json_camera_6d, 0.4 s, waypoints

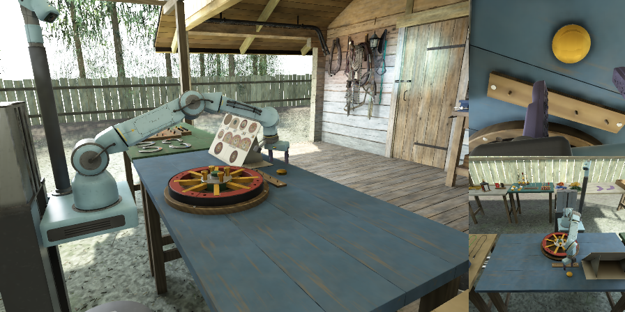R 171 13 1271, 14 90 42, 84 12 -53, 62. Base. Camera 413, -3 -97 -25
{"arm": {"position": [0.171, 0.013, 1.271], "rotation": [0.528, -0.422, 0.737, 0.838, 0.120, -0.532], "gripper": 0.062}, "base": [0.000, 0.000, 0.000]}

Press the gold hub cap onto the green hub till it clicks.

{"arm": {"position": [0.177, 0.023, 1.280], "rotation": [0.529, -0.422, 0.736, 0.837, 0.121, -0.533], "gripper": 0.062}, "base": [0.000, 0.000, 0.000]}
